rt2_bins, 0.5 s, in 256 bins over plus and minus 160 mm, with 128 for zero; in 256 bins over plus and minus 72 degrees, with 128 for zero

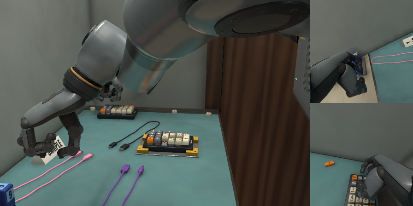R 714 -354 54, -3 39 -92, 99 -10 -7, 13, tips 17 26 108, 26 66 109, 6 44 75, -13 40 66. L 561 224 109, 1 1 -100, -90 -43 -1, 9, tips 17 -28 108, 26 -64 109, 6 -44 74, -13 -40 67. Camera 243 672 348, 26 -93 -26, -96 -27 0

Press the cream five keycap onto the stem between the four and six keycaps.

0 157 106 125 133 129 81 222 128 128 128 128 128 128 128 128 128 128 128 128 128 128 128 128 128 128 231 128 128 128 128 128 128 128 128 128 128 128 128
